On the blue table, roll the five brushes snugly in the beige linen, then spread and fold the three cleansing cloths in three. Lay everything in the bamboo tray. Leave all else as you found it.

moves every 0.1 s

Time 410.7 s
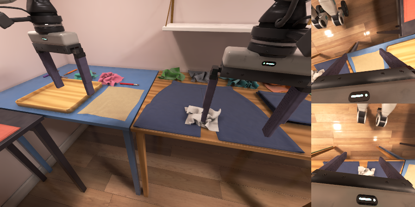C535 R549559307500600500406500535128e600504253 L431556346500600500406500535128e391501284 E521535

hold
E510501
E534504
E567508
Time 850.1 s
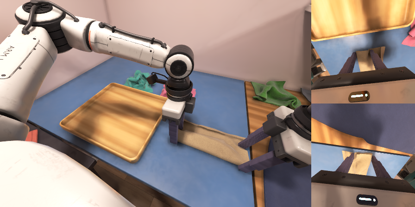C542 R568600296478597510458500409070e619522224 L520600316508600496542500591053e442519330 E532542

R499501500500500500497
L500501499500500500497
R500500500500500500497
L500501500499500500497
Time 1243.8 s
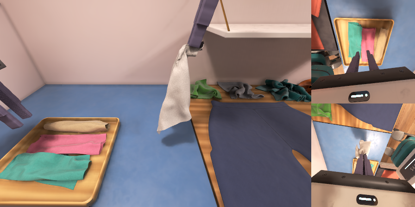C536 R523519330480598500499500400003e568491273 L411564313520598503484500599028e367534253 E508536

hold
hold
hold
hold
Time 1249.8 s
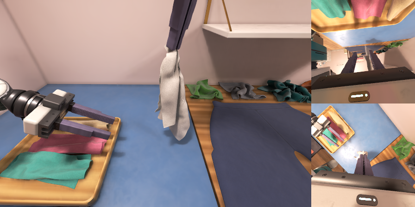C536 R511520331483596521577500564003e571493274 L469572315588547506493500600049e366541250 E508536

L500500500
hold
hold
hold
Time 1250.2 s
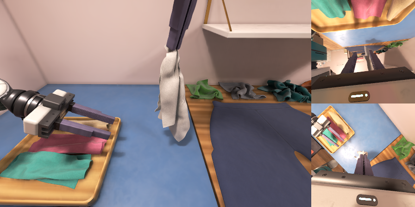C536 R511520331483596521577500563003e571493274 L469572315588547506493500600049e366541250 E508536

hold
hold
hold
hold
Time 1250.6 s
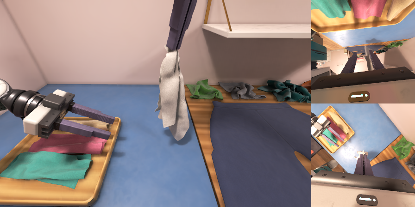C536 R511520331483596521577500563003e571493274 L469572315588547506493500600049e366541250 E508536

L505499499500498499500
L512498499500496497496
L519496498501494495500
L525495497501492493492
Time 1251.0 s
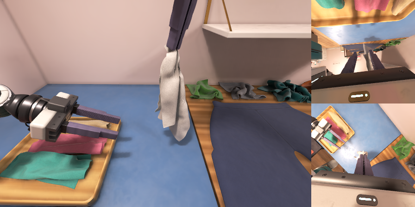C536 R511520331483596521577500563003e571493274 L475571315590542513486499599049e365541249 E508536

L529494496502491492500
L530494497502491491500
L529494498501492492497
L527495499501493493494
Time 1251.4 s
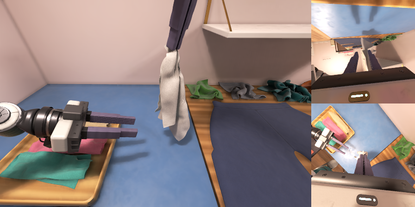C536 R511520331483596521577500563003e571493274 L488568314592531525473500596035e366542251 E508536

Re500500500 L526496501502495494500e506495518
L524497503501497496500
L521498504501498497500
L520500504501499497500
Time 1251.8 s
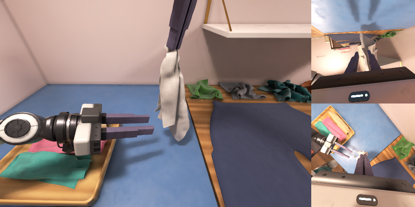C536 R511520331483596521577500563003e571493274 L498567315592524530469500595035e369539260 E508536

L518501505
L516501505501499499497
L515501505
L514502505500499499500
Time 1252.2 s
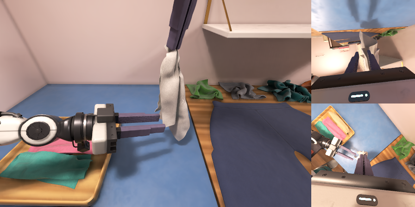C536 R511520331483596521577500563003e571493274 L506568317592522531468499595032e375533270 E508536

L513502505
L511502504500499499500
L509502503
L506501502
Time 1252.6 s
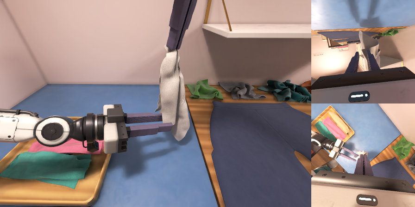C536 R511520331483596521577500563003e571493274 L511569319592521532467500594032e380530277 E508536

hold
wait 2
L500500500500500500494
hold
hold
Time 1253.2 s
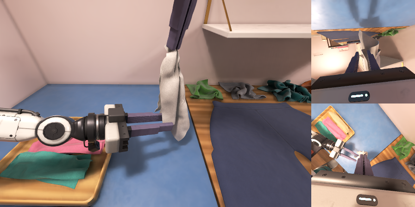C536 R511520331483596521577500563003e571493274 L511569319592521532467500594027e380529278 E508536

hold
L501501500500500500494
hold
L500500500500500500494
